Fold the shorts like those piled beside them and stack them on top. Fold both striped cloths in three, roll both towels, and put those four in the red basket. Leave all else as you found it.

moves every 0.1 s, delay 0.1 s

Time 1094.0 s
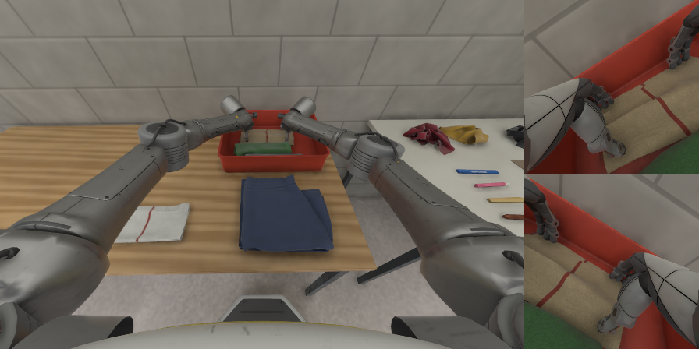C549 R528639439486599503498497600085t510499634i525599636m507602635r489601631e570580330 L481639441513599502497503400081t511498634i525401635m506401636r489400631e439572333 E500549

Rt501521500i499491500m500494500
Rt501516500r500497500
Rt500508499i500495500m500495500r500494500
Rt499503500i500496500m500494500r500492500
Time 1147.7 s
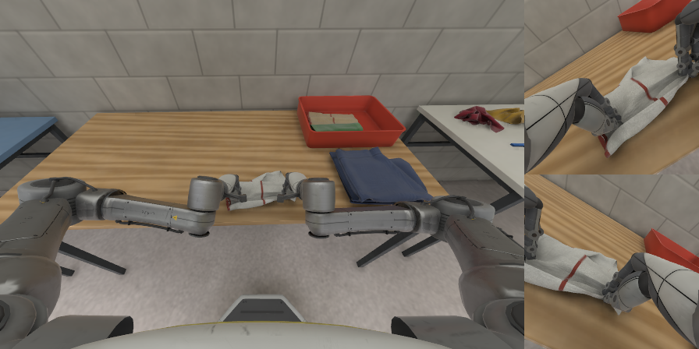C549 R522639344486598510497490599000t517543634i526553635m506554635r489551631e617600299 L476640342514599504497504400000t517458635i525447635m509446636r489449632e380590304 E500549

Rt504534483 Lt505462481
Rt504534483 L501498499t505462481
Rt504534483 L501492500t505462481
Rt504534483 L500487501t505462481
Rt504534483 L500485501t505462481e500489506
Rt504534483 L500485501t505462481e500489506
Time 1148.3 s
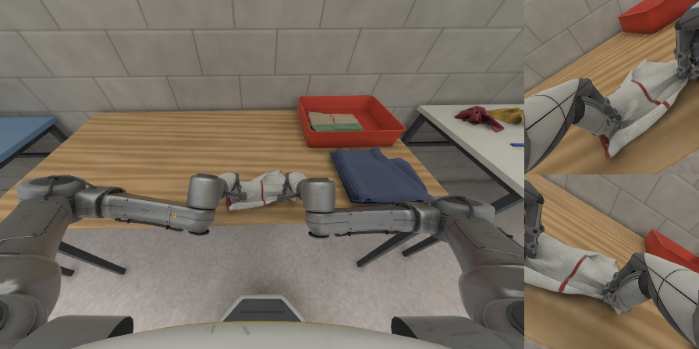C549 R522639344486598510497490599000t517543634i526553635m506554635r489551631e617600298 L476637342514599504497504400000t517458635i525448635m509446636r489449632e380588304 E500549

Rt504534483 L500485501t505462481e500490505
Rt504534483 L500489500t505462481e500493503
Rt504534483 L500494500t505462481e501496502
Rt504534483 Lt505462481e501499501
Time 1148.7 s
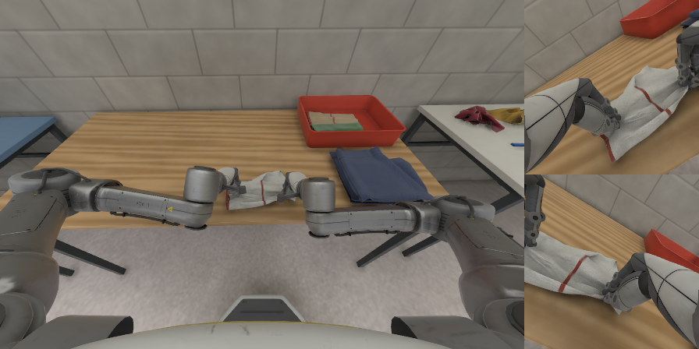C549 R522638344486598510497490599000t517543634i526553635m506554635r489551631e617600299 L476632343514599504497504400000t517458635i525448635m509446636r489449632e379584306 E500549

Rt504534483 Lt505462481
Rt504534483 Lt505462481
Rt504534483 Lt505462481
R500498500t504534483 L500498499t505462481
R500493503t504534483 L500495502501499500500t505462481
R500487506t504534483 L500491506t505462481
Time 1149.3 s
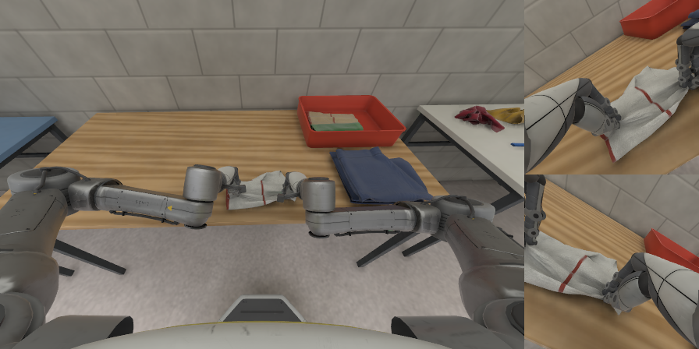C549 R522638344486598510497490599000t517543634i526553635m506554635r489551631e617600299 L476631343514599504497504400000t517458635i525447635m509446636r489449632e379584306 E500549

R500484508t504534483 L500490508501500500500t505462481
R500484508t504534483 L500489508502500500500t505462481
R500484508500500500500t504534483 L500489507t505462481
R500484507499500500500t504534483 L500489507t505462481
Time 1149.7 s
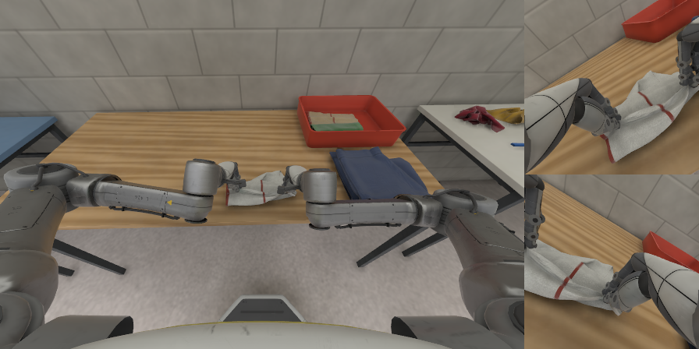C549 R522633347486598510498490599000t517543634i526553635m506554635r489551631e617596301 L476628346514599506498506400000t517458635i525447635m509446636r489449632e380581307 E500549

R500483508t504534483e499486509 L500489507501500500500t505462481
R500483508t504534483e499485509 L500489507502500500500t505462481
R500483508t504534483 L500489507t505462481
R500483507t504534483 L500488508502500500500t505462481
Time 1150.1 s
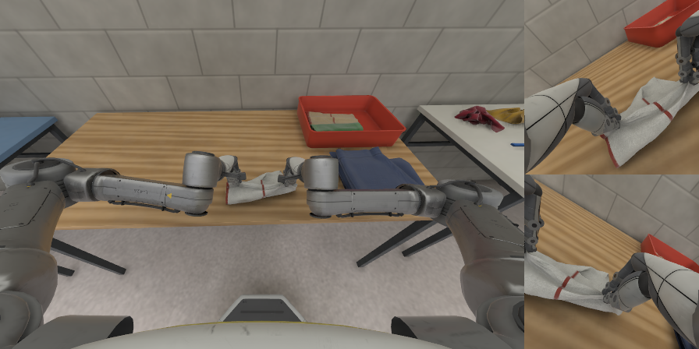C549 R522626351486599509497491600000t517543634i526553635m506554635r489551631e616591305 L476624349514599507498508400000t517458635i525448635m509446636r489449632e380579309 E500549

R500481507501500500500t504534483 L500484508502499500500t505462481e500488505
R500479507502500500500t504534483 L500480508503499500500t505462481e499486505
R500477507503501500500t504534483 L500477507503499500500t505462481
R500476506503501500500t504534483 L500477507503500500500t505462481
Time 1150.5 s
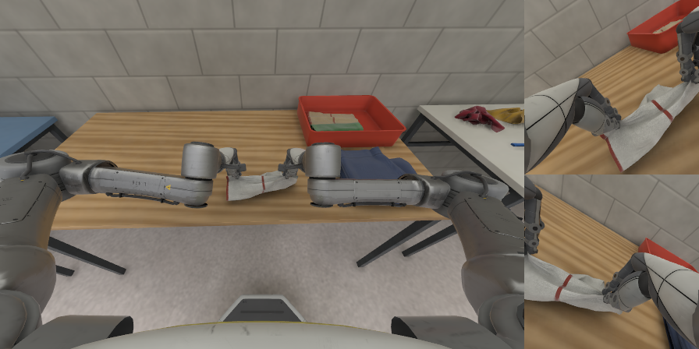C549 R522619354486598510497490599000t517543634i526553635m506554635r489551631e616587307 L476618353514598510498510401000t517458635i525448635m509446636r489449632e380574310 E500549

R500477506503500500500t504534483 L500476507503500500500t505462481
R500477507503500500500t504534483 L500477507503500500500t505462481
R500478507503500500500t504534483 L500477508503499500500t505462481
R500477506503501500500t504534483e499485507 L500478508503499500500t505462481
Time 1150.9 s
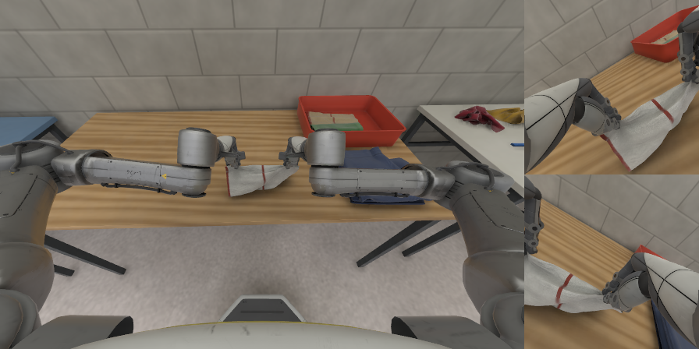C549 R522610358486598514498486599000t517543634i526553635m506553635r489551631e616582310 L476608357514598514499515401000t517458635i525448635m509446636r489449632e380569312 E500549

R500477506503501500500t504534483 L500477508503500500500t505462481
R500477506503500500500t504534483 L500477507503500500500t505462481e500484503
R500477507503500500500t504534483 L500477507503499500500t505462481
R500476506503501500500t504534483 L501476507503499500500t505462481
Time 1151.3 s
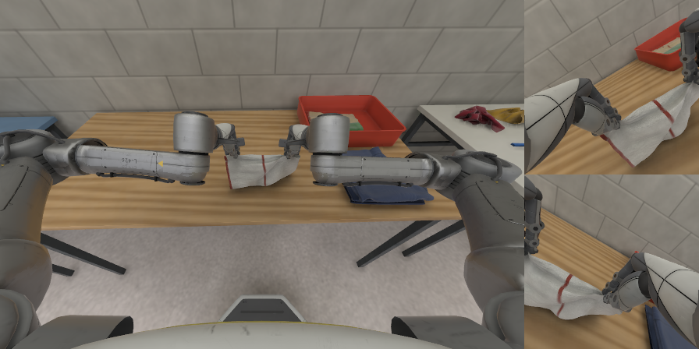C549 R522601361486597518499482598000t517543634i526553635m506553635r489551631e615576312 L476599360514597518499518402000t517458635i525448635m509446636r489449632e380564313 E500549

R500475504503501500500t504534483 L500475505503500500500t505462481
R500474502503500500500t504534483 L500473502503500500500t505462481
R500473500503500500500t504534483 L500472500t505462481
R500472500503500500500t504534483 L500472500502499500500t505462481
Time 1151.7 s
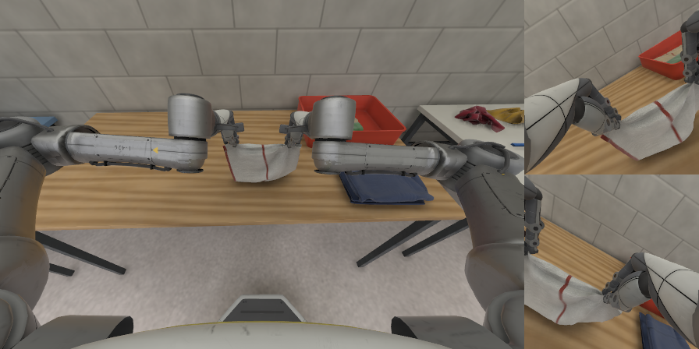C549 R522591363486597522499478598000t517543634i526553635m506553635r489551631e614571314 L476589363514597522500522402000t517458635i525448635m509446635r489449632e381558314 E500549

R500472500t504534483e500483504 L500472500503499500500t505462481e499482502
R500472501502501500500t504534483e498482505 L500472500503500500500t505462481
R500473501503501500500t504534483e499483504 L500472501503500500500t505462481
R500473500503500500500t504534483 L500472501t505462481
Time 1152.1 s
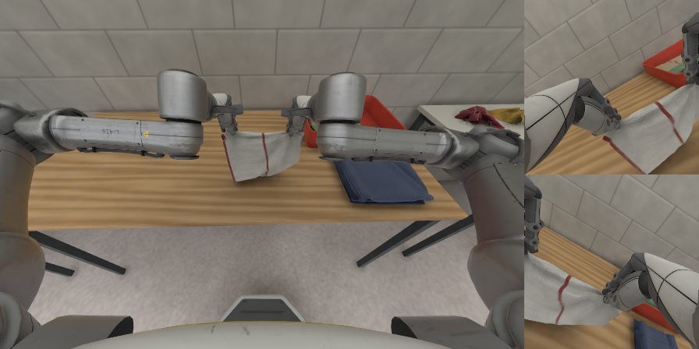C549 R522580364486596525500475597000t517543634i526553635m506553635r489551631e614564316 L476578364514596525500526403000t517458635i525448635m509447635r489449632e381550315 E500549

R500472500503500500500t504534483 L500472500502499500500t505462481
R500472500t504534483 L501472500503500500500t505462481
R500472501502501501500t504534483 L500472500503500500500t505462481
R500475501503501501500t504534483 L500475501502500500500t505462481
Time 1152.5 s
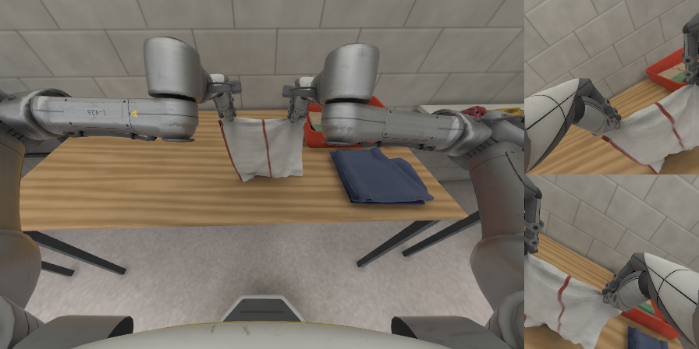C549 R522568365486595528500472596000t517542634i526553635m506553635r489551631e613557318 L476567364514595528501529404000t517458635i525448635m509447635r489449632e382544315 E500549

R500484500502500500500t504534483 L500484500t505462481
Rt504534483 L500494499501499500500t505462481
Rt504534483 Lt505462481
Rt504534483 Lt505462481
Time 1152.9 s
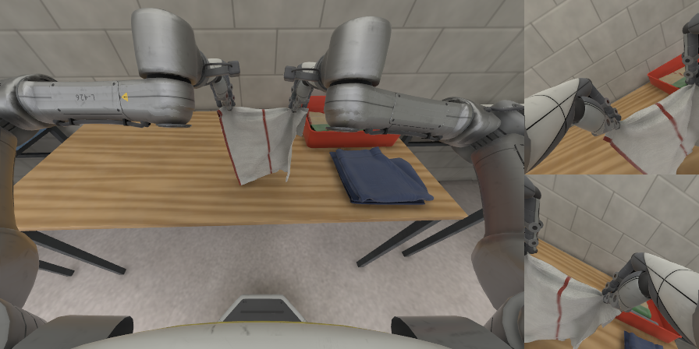C549 R522562365486594530501469595000t517542634i526553635m506553635r489551631e612554319 L476560365514594530501530405000t517458635i525448635m509447635r489449632e382540315 E500549

Rt504534483 Lt505462481
Rt504534483 Lt505462481
Rt504534483 Lt505462481
Rt504534483 Lt505462481
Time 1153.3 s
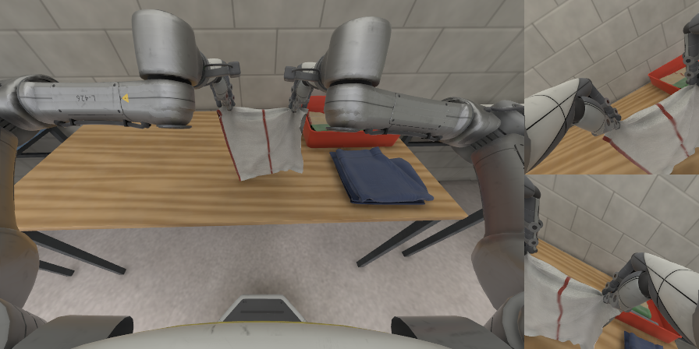C549 R522562365486594530501469595000t517542634i526553635m506553635r489551631e612554319 L476560365514594531502531405000t517458635i525448635m509447635r489449632e382540315 E500549

Rt504534483 Lt505462481
Rt504534483 Lt505462481
Rt504534483 Lt505462481
Rt504534483 Lt505462481
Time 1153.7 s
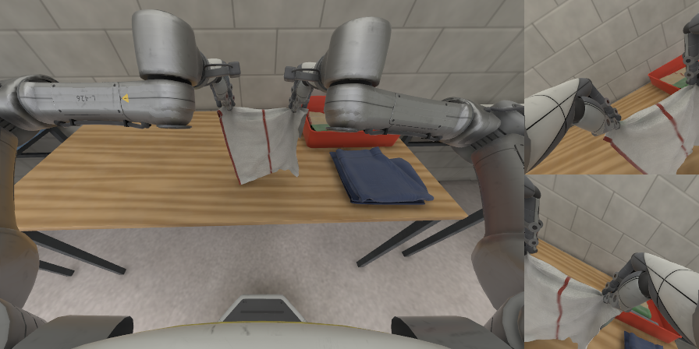C549 R522562365486594530501469595000t517542634i526553635m506553635r489551631e612554319 L476560365514594531502531405000t517458635i525448635m509447635r489449632e382540315 E500549

Rt504534483 Lt505462481
Rt504534483 Lt505462481
Rt504534483 Lt505462481
Rt504534483 Lt505462481
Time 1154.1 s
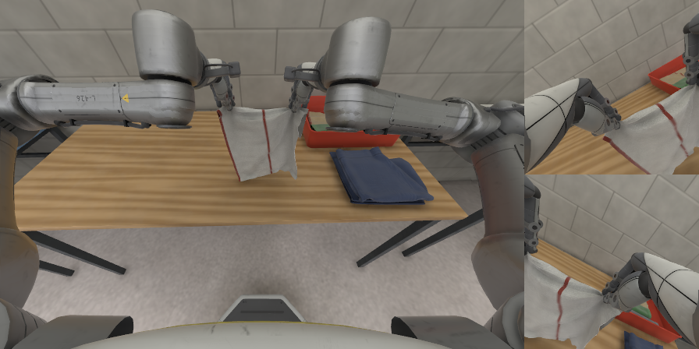C549 R522562365486594530501469595000t517542634i526553635m506553635r489551631e612554319 L476560365514594531502531405000t517458635i525448635m509447635r489449632e382540315 E500549

Rt504534483 Lt505462481
Rt504534483 Lt505462481
Rt504534483 Lt505462481
Rt504534483 Lt505462481
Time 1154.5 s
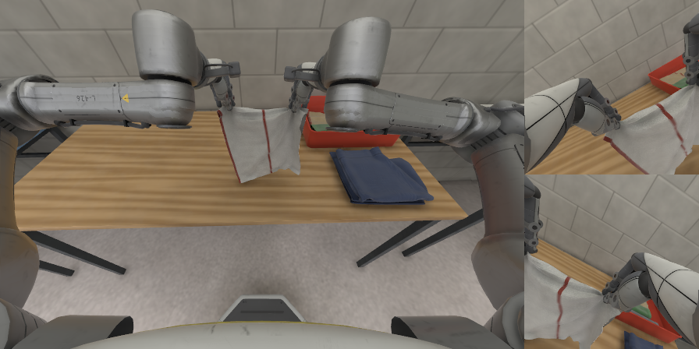C549 R522562365486594530501469595000t517542634i526553635m506553635r489551631e612554319 L476560365514594531502531405000t517458635i525448635m509447635r489449632e382540315 E500549

Rt504534483 Lt505462481
Rt504534483 Lt505462481
Rt504534483 Lt505462481
Rt504534483 Lt505462481
